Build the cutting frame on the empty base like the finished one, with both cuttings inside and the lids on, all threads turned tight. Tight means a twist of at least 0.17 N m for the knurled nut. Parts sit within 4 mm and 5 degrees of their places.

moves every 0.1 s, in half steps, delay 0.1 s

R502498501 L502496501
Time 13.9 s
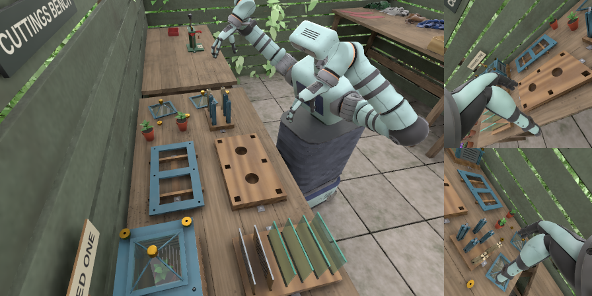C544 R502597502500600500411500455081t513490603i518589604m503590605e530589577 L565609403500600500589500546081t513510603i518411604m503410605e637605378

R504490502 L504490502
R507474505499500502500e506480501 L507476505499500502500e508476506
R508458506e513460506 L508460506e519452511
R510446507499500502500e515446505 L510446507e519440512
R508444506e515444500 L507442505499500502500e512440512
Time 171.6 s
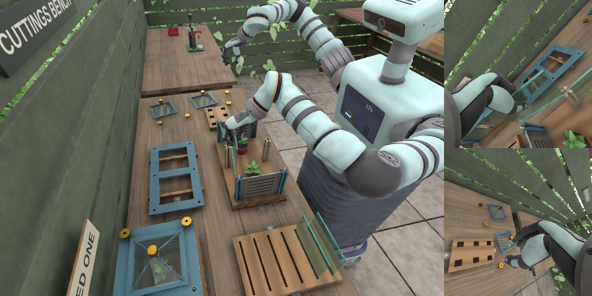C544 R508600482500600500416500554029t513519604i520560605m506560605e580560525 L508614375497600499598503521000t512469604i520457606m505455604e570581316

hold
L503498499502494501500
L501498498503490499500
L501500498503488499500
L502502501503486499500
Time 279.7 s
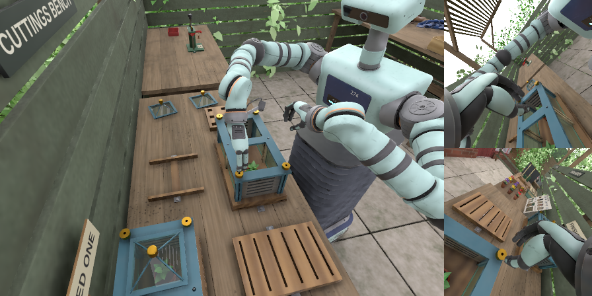C544 R512618358500600499504499400030t513518604i520561606m506561605e527576453 L550605379481594530536535413017t513476605i520446605m505446605e619605311

L494526443470464478500e489520506
L493518445474460480500e491516507
L494512449479460482500e491514505
L496508455485462485500e494514504
L498504460490464487500e494512504
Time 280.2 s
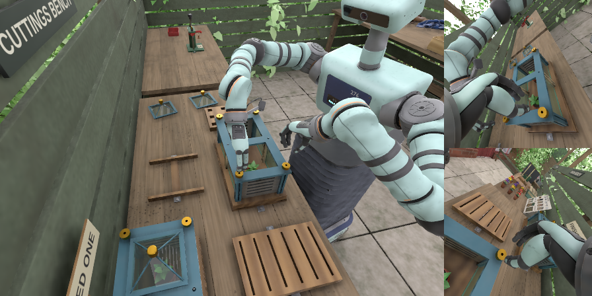C544 R512618358500600499504499400030t513518604i520561606m506561605e526577453 L549611363494600505569508429017t513476605i520446605m505446605e617610312

L499500467493468491500e496510505
L500502474494472493500e497508503
L499498482495480496500e497504503
L500498489497488497500e495504502
L502498496499492497500
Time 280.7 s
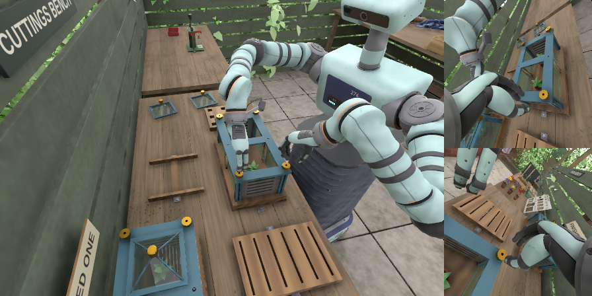C544 R512618358500600499504499400030t513518604i520561606m506561605e527576453 L548612356500600500584501446017t513476605i520446605m505446605e617612313

hold
hold
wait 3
L500496504
hold
L500496504
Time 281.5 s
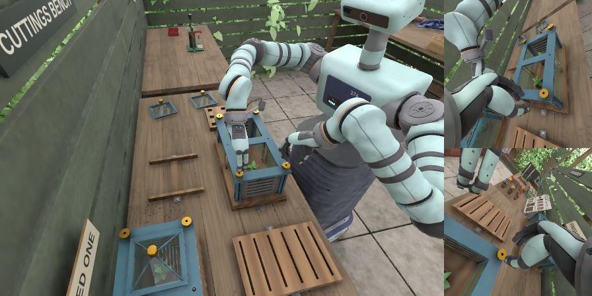C544 R512618358500600499504499400030t513518604i520561606m506561605e526577453 L548612356500600500585500448017t513476605i520446605m505446605e617612313

hold
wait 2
R502496505499500502500
R499496506499496506500
R498496510500488511500
R494496515502482516500
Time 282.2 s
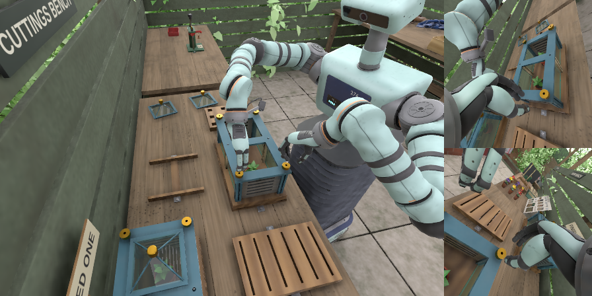C544 R512618359495600499508499400030t513518604i520561606m506561605e526576454 L548612356500600500585500448017t513476605i520446605m505446605e617612313

R489496519502476520500
R488496523501468527500
R487494525503460534500
R484492528503454538500
R480490531504450541500
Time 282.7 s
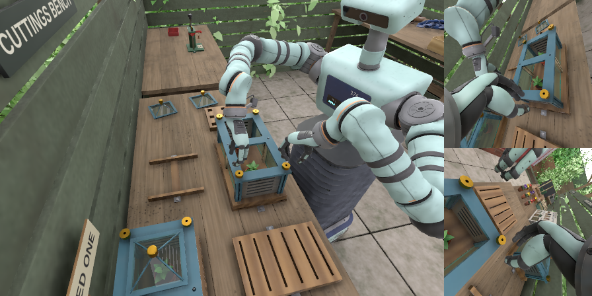C544 R506617364468595495540508409031t513518604i520561606m506561605e525574458 L548612356500600500585500447017t513476605i520446605m505446605e617612313

R479490532506444546500
R479488532506438551500
R477484534507432555500
R477482534509428559500
R479480532512424562500
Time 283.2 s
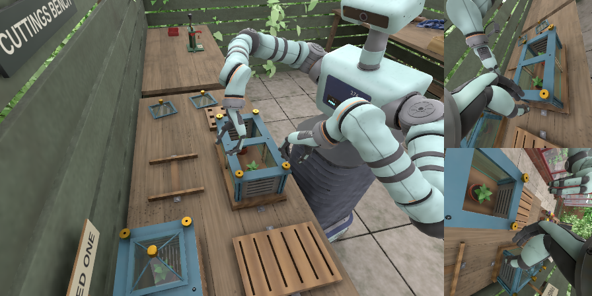C544 R499613372436571469573543447031t513518604i520561606m506561605e523571467 L548612356500600500585500447017t513476605i520446605m505446605e617612313

R484480532514420563500
R488478532516416564500
R493478532517412566500
R499478532519410567500e496496540
R506478531521410568500e496500540
